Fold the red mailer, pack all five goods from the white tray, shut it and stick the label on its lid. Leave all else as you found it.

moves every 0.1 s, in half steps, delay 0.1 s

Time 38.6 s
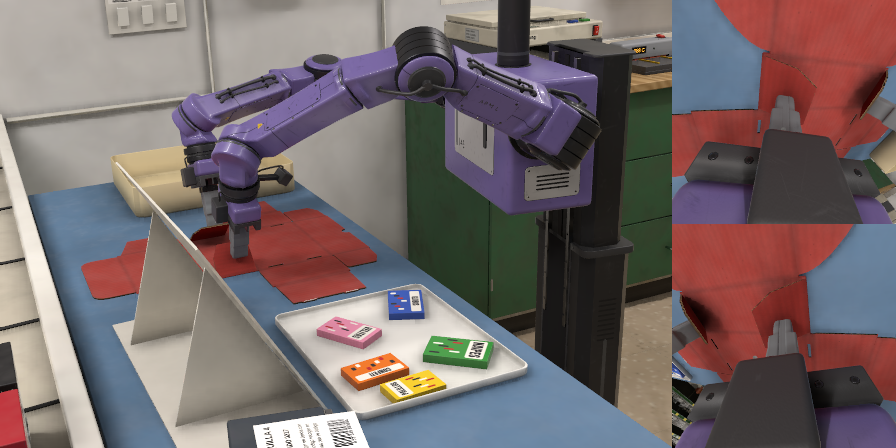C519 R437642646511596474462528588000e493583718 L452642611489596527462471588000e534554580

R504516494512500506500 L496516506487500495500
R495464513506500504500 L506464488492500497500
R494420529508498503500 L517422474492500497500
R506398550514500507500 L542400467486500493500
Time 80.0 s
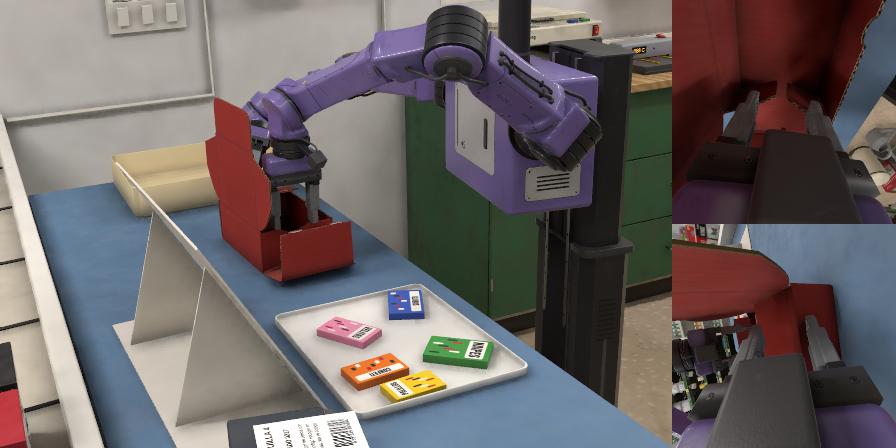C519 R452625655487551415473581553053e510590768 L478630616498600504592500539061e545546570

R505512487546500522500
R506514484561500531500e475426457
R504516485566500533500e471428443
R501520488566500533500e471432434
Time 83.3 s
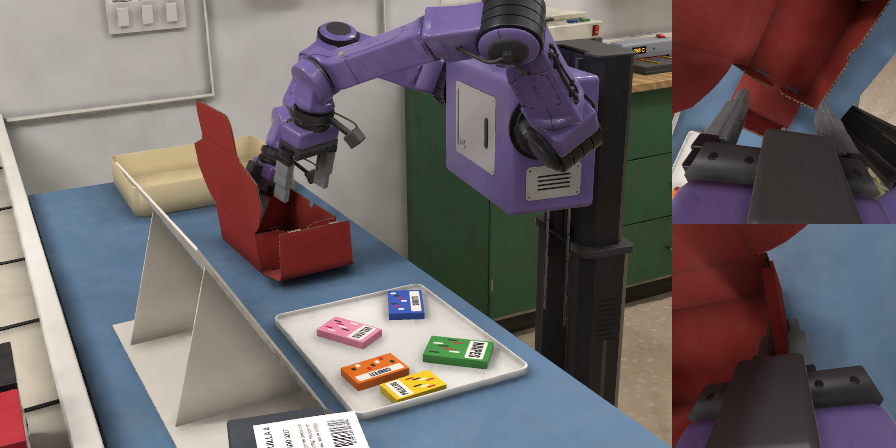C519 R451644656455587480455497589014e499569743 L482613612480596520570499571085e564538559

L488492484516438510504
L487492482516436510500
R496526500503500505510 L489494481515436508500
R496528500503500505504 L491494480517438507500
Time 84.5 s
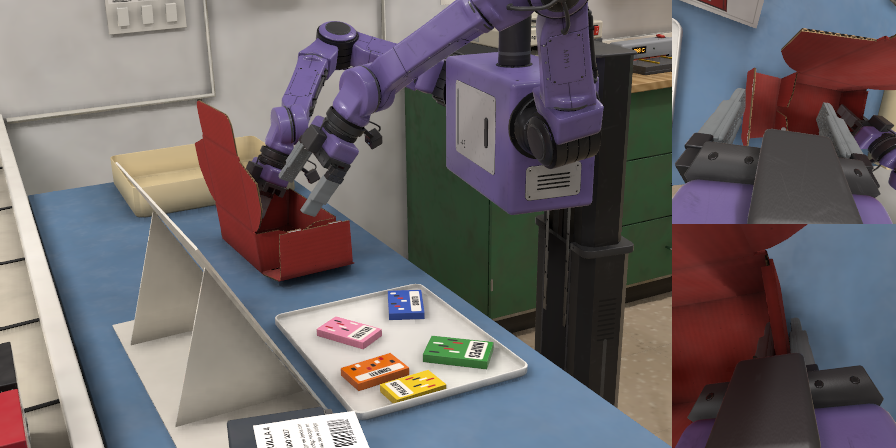C519 R451644657456588482454496589018e499569742 L481611596441580507460464584092e582526568

R496514495494502505500 L511524472
R497508495491502504500
R495506498491502504497
R495504498
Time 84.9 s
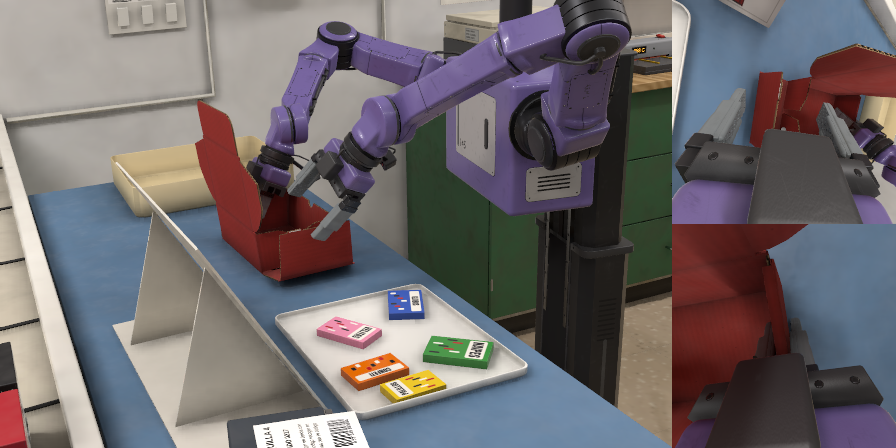C519 R452644656457588480454498589018e499569743 L485616589436575517461450577092e588537551

hold
R496508497497500504497
R497508499
R497508499499500503497
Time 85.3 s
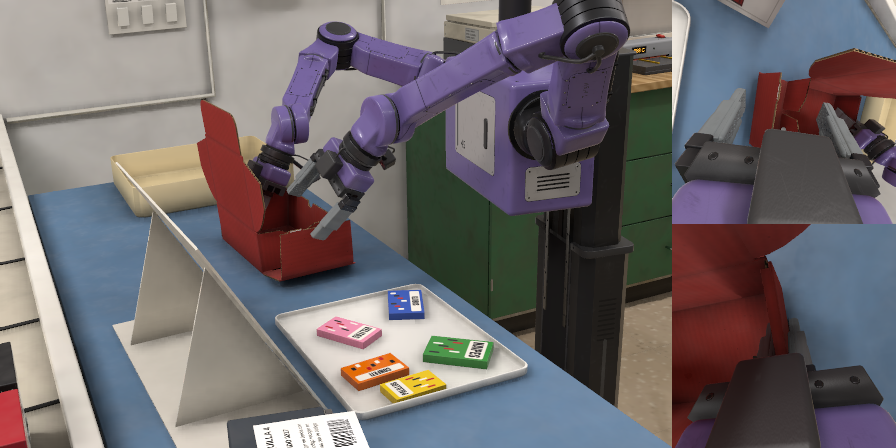C519 R451644656456587478455500589014e499569744 L485616589436575516461450577092e588537551

hold
R497508499499500503497
hold
R497508499498500501497
hold
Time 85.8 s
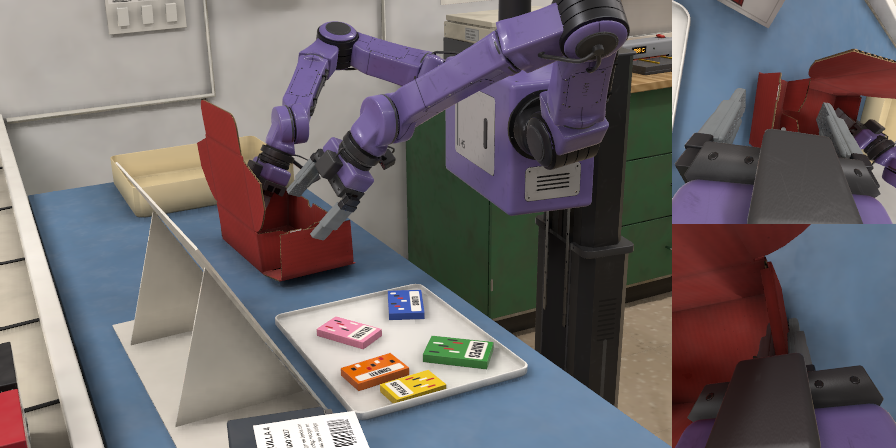C519 R451644656456587478455500589014e499569744 L485616589436575516461450577092e588537551

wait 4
L500500500e505512487
Le506514484
L500500500
hold
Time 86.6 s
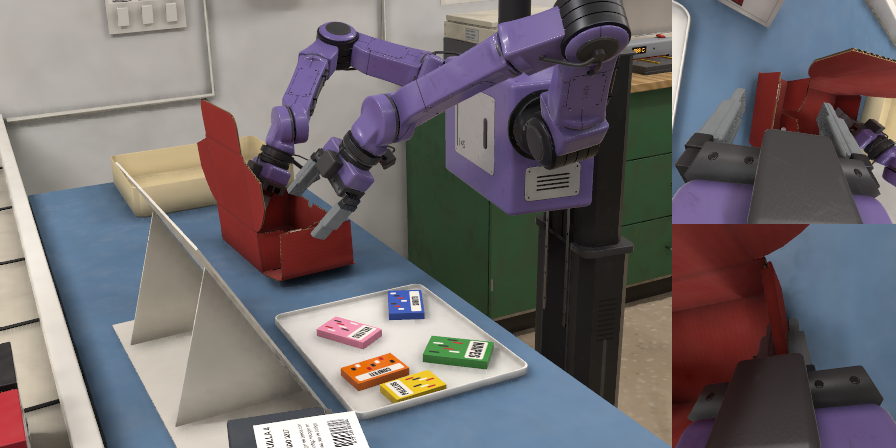C519 R451644656456587478455500589014e499569744 L485616589436575516461450578092e589539549

hold
L494530505512500507500e488506494
L491558513526500512500e477534471
L492580520534500515500e477592429
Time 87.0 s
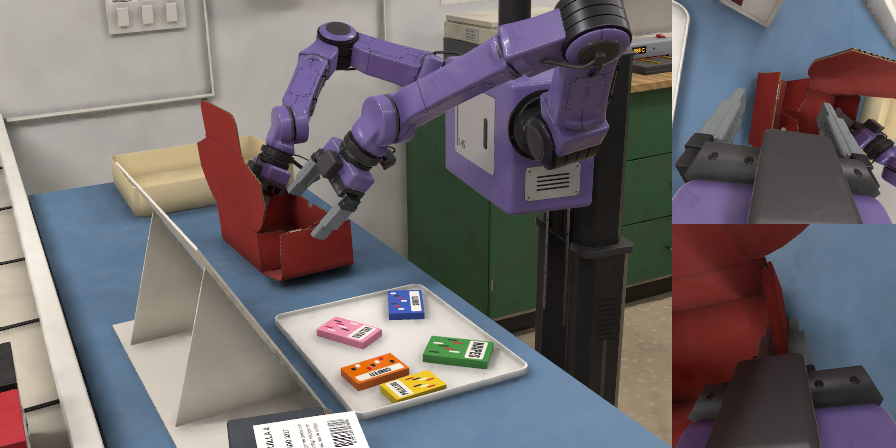C519 R451644656456587478455500589014e499569744 L484617590435574517462448576092e588539549

L491584522536500516500
L491576518526500512500
L491564513512498507500
L488542517
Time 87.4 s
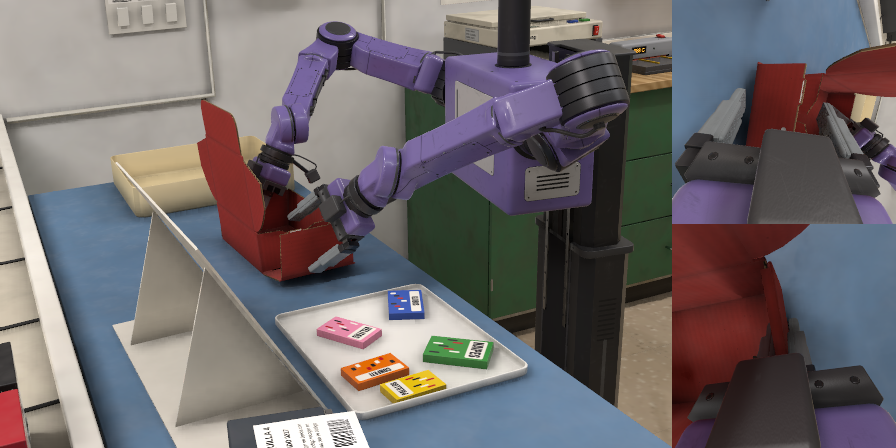C519 R451644656456587478455500589014e499569744 L483631593429564531467431565092e585561534

L487520519
R497508499 L489504519
L486502522
L483490521
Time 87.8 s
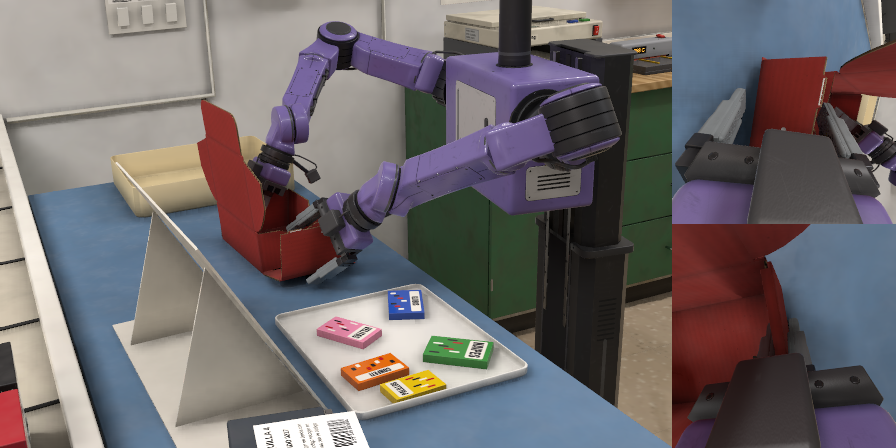C519 R451644656456587478455500589014e499569744 L482637596428562531467430564092e581568532

L486474518
L488458517505500502500
L489446519509500505500
L486446522515500508500
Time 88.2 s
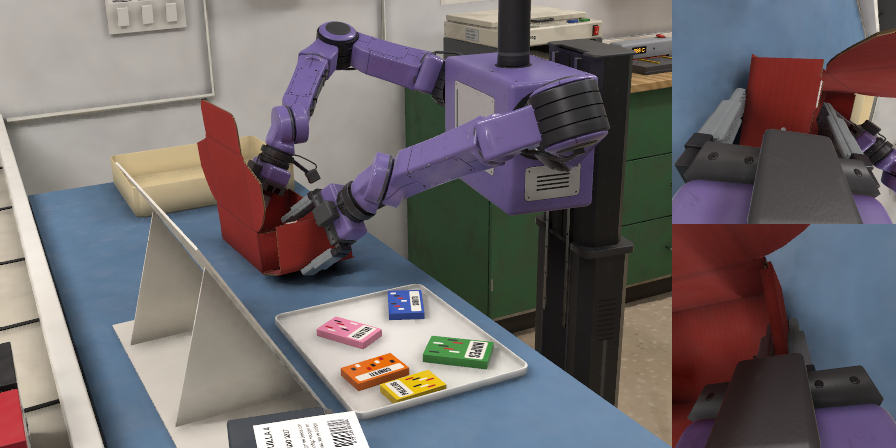C519 R451644656456587478455500589014e499569744 L479633600428561532468429563092e578565534

L483450526519500511500
L483460530520500510500
L481470534518502509500
L480480536512502506500
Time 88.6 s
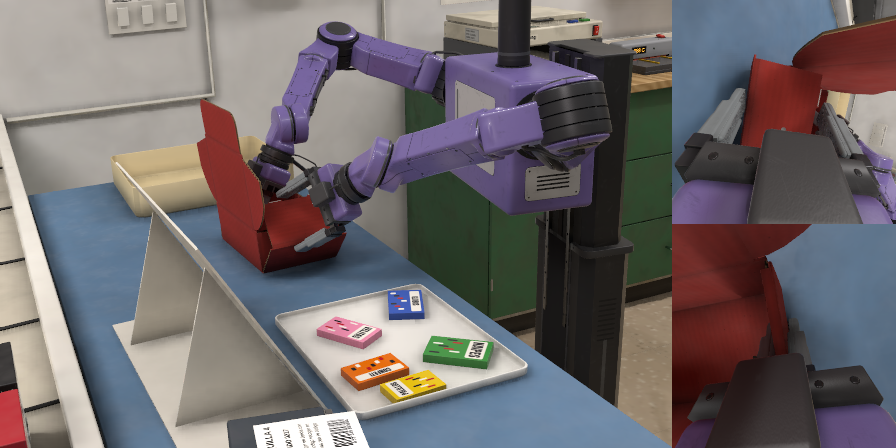C519 R451644656456587478455500589014e499569744 L477624604425555537471422556093e579566533

L480488536
L486502527
L493514512
L499522498500500500500
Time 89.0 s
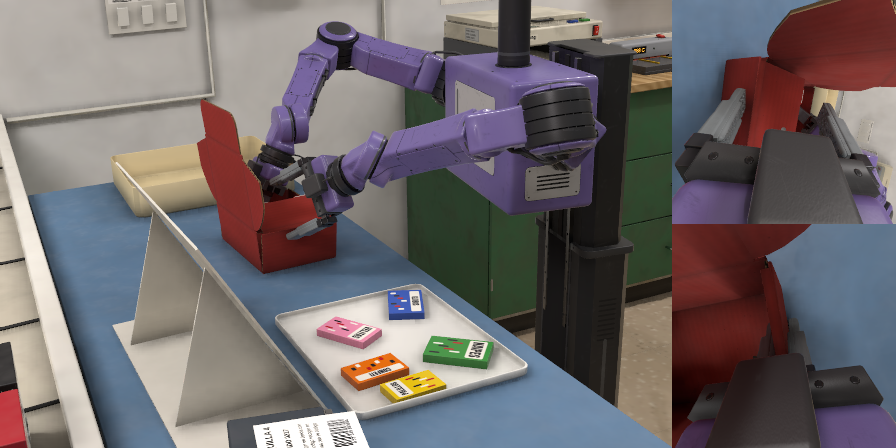C519 R451644656456587478455500590014e499569744 L474621611424550541474418551092e574567534

L503522492497500499461
L501518493e500500500
hold
hold
